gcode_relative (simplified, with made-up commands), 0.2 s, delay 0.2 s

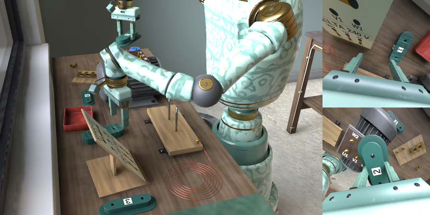R 439 -273 266, 0 0 -100, 77 -64 0, 46. L 559 156 134, -1 0 -100, 27 -96 0, 76. Base. Camera 703 1112 716, -25 -83 -49, -96 29 0

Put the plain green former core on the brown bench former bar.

T1 G91 G1 X0.0 Y0.0 Z0.0 A0.0 B0.0 C0.0 S35.7
T2 G91 G1 X14.0 Y-32.9 Z-8.8 A0.1 B0.1 C-1.8 S76.0
